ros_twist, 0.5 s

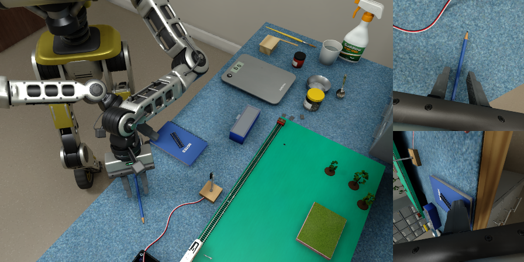R 370 224 28, 36 68 -64, -30 -56 -77, 0. L 535 164 26, 34 3 -94, 9 -100 0, 32. Camera 934 239 770, -60 12 -79, 18 98 1

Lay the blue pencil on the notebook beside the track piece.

right_twist: {linear: {x: 0.000, y: 0.000, z: 0.000}, angular: {x: 0.00, y: 0.00, z: 0.00}}
right_gripper: {position: 0.000}
left_twist: {linear: {x: 0.002, y: 0.001, z: -0.018}, angular: {x: 0.00, y: 0.00, z: 0.00}}
left_gripper: {position: 0.030}
